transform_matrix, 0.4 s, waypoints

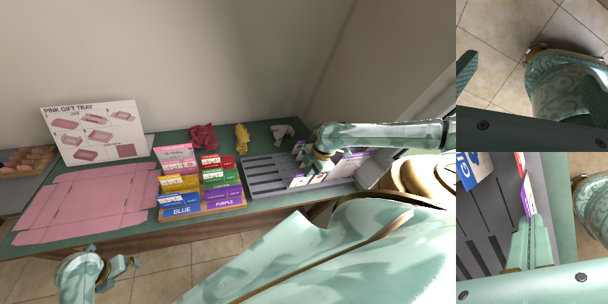R 240 -501 915, 0 0 -100, -93 37 0, 0. L 346 264 736, 0 0 -100, 0 -100 0, 110. Base. Head -32 48. Camera 113 -42 1435, 57 -35 -74, -53 -85 0
right matrix: -0.372 -0.928 0.004 0.240 -0.928 0.372 -0.002 -0.501 0.001 -0.004 -1.000 0.915; gripper: 0.000
left matrix: 1.000 0.000 0.000 0.346 0.000 -1.000 0.000 0.264 0.000 0.000 -1.000 0.736; gripper: 0.110
base: 0.000 0.000 0.000
head: -0.559 0.837

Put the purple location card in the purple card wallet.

right matrix: -0.372 -0.928 0.001 0.239 -0.928 0.372 -0.001 -0.501 0.000 -0.002 -1.000 0.927
